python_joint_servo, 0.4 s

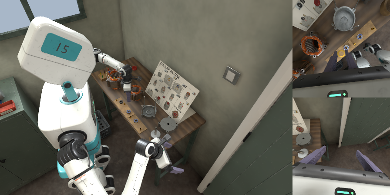R joints 34 57 -19 131 -128 95 42, 489 -297 1021, 61 2 -79, 4 -100 0, 128. L joints 68 63 -72 124 -99 94 45, 369 263 917, 0 0 -100, -24 -97 0, 33. Torso joints 384. Camera 243 -632 1891, 19 65 -73, 96 -28 0
right.servo_j([0.589, 1.001, -0.335, 2.285, -2.235, 1.652, 0.725])
right.gripper.move(0.128)
left.servo_j([1.194, 1.101, -1.252, 2.163, -1.720, 1.648, 0.784])
left.gripper.move(0.033)
torso.move(0.384)

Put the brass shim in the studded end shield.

right.servo_j([0.588, 1.002, -0.334, 2.285, -2.234, 1.651, 0.725])
left.servo_j([1.302, 0.825, -1.241, 1.857, -1.714, 1.744, 0.652])
left.gripper.move(0.030)
